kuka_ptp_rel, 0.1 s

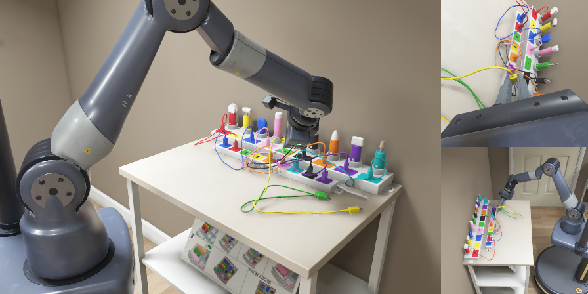R joints 0 43 75 53 63 -2, 602 157 135, 14 71 -69, 35 62 70, 15. Torso joints 435. Base. Camera 151 -653 481, 29 88 -37, 95 -31 0

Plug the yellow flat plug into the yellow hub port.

PTP_REL {A1 -1.08, A2 0.84, A3 -1.40, A4 -0.48, A5 1.97, A6 4.17}
GRIP(0.0)
